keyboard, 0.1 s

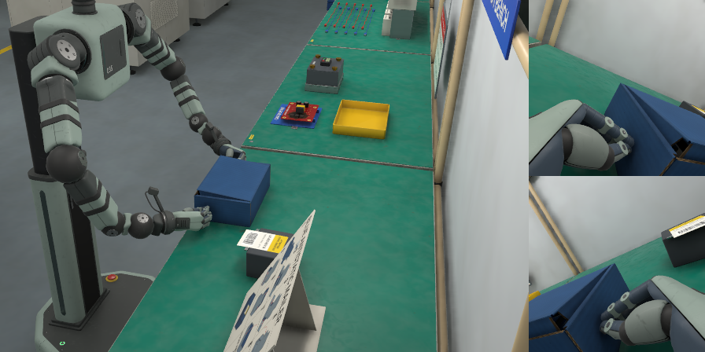R -152 892 1461, 40 20 89, 91 -3 -40, 0, tips 12 35 105, 18 43 106, 4 42 106, -11 42 102. L -81 897 1732, -7 23 -97, -100 -1 7, 0, tips 12 -38 103, 19 -41 105, 4 -41 105, -10 -42 102. Base. Camera 940, 1 47 88, 100 -2 0

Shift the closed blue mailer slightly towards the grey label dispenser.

R> d2 r4 j2 thumb 1 8 -3 index 0 -4 -1 middle 0 -3 -1 L> d3 r4 s1 i1 j2 thumb 1 -3 -1 index 0 1 -1
